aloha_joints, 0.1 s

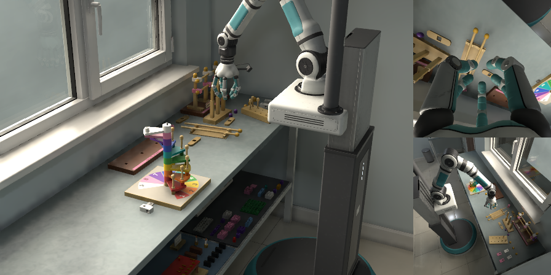R joints 20 26 116 1 38 -88, 500 -155 940, -1 1 -100, 38 93 1, 39, tips 0 -28 147, 26 -8 147, 16 22 147, -16 22 146, -26 -8 147. Torso joints 725. Base. Camera -553 2126 1865, 41 -81 -41, -89 -45 0
[0.344, 0.462, 2.029, 0.012, 0.658, -1.540, 0.25, 0.000, -0.028, 0.147, 0.026, -0.008, 0.147, 0.016, 0.022, 0.147, -0.016, 0.022, 0.146, -0.026, -0.008, 0.147, 0.725, 0.000, 0.000, 0.000]

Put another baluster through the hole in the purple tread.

[0.446, 0.520, 1.967, -0.005, 0.661, -1.560, 0.25, 0.000, -0.028, 0.146, 0.026, -0.008, 0.147, 0.016, 0.022, 0.146, -0.016, 0.023, 0.147, -0.027, -0.009, 0.146, 0.725, 0.000, 0.000, 0.000]
